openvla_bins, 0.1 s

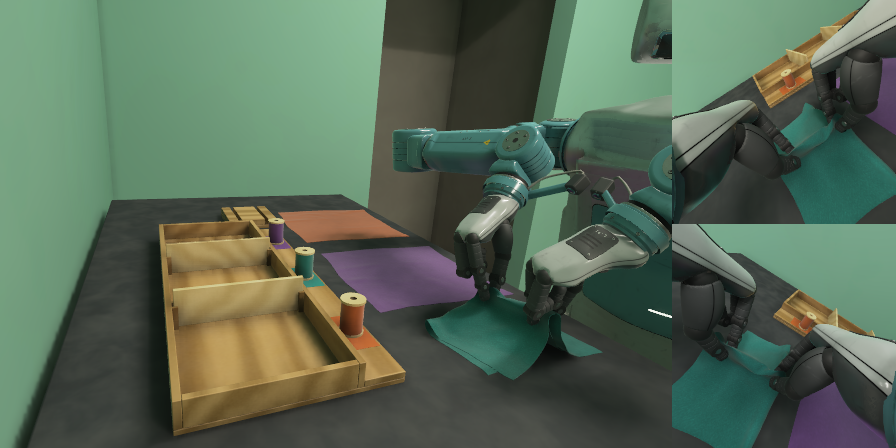R 209 94 587, 4 100 4, -90 5 -42, 0, tips 16 33 123, 17 49 125, 7 44 65. L 243 117 514, -16 85 50, 93 -4 36, 1, tips 16 -27 124, 18 -42 122, 6 -44 64. Base. Camera 1087, 7 -96 -28

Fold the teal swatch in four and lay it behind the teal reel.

128 127 128 128 128 128 0 128 128 128 128 128 128 128 128 128 128 126 128 128 128 128 0 128 128 128 128 128 128 128 128 128 128 128 128
